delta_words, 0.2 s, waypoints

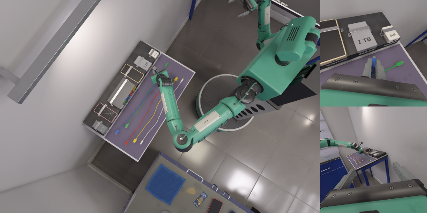R 471 1183 833, -90 7 -43, -43 2 90, 110. L -42 1336 467, -30 72 62, 90 1 44, 12. Base. Camera 2238, -1 99 16, 100 1 0

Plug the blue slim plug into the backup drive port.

R right 0 tipaway 0 L right 1 up 3 ccw 9 close 12 B500500500
